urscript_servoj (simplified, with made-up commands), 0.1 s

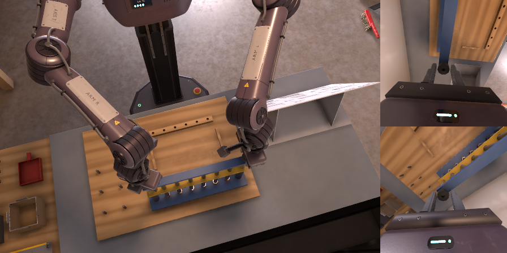R joints 100 14 -114 53 -78 21 163, 629 -157 278, 0 0 -100, 57 82 0, 36. L joints 107 13 -128 59 -68 31 -132, 629 160 278, 0 0 -100, -100 -2 0, 36. Torso joints 863. Base. Camera 874 -51 1216, -38 7 -92, 26 97 -3
right: servoj([1.7453, 0.2457, -1.9916, 0.9193, -1.3666, 0.3582, 2.8478])
right: rq_move(171)
left: servoj([1.8589, 0.2189, -2.2415, 1.0217, -1.1809, 0.5414, -2.3008])
left: rq_move(172)
set_torso([0.863])
set_base([0.000, 0.000, 0.0000])

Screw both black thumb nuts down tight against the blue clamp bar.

right: servoj([1.8457, 0.2959, -2.0252, 1.0486, -1.3771, 0.4072, 2.9054])
right: rq_move(115)
left: servoj([1.9396, 0.2719, -2.2160, 1.1193, -1.2288, 0.5423, -2.2901])
left: rq_move(117)
set_base([0.000, 0.000, 0.0003])
